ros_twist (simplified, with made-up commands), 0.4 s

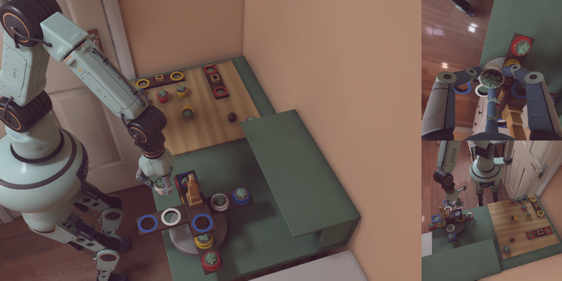R 364 -229 178, 1 1 -100, 100 -6 1, 40, tips 0 -28 146, 25 14 146, -24 14 146. Base. Camera 473 -900 1130, 4 65 -76, 99 -11 -4

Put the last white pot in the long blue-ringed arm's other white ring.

twist: {linear: {x: 0.035, y: -0.173, z: 0.010}, angular: {x: -0.01, y: 0.01, z: 0.55}}
gripper: {position: 0.026}
thumb: {thumb_x: 0.000, thumb_y: 0.000, thumb_z: 0.000}
index: {index_x: -0.004, index_y: 0.002, index_z: -0.004}
middle: {middle_x: 0.000, middle_y: 0.000, middle_z: 0.000}
cmd_vel: {linear: {x: 0.000, y: 0.000}, angular: {z: 0.000}}
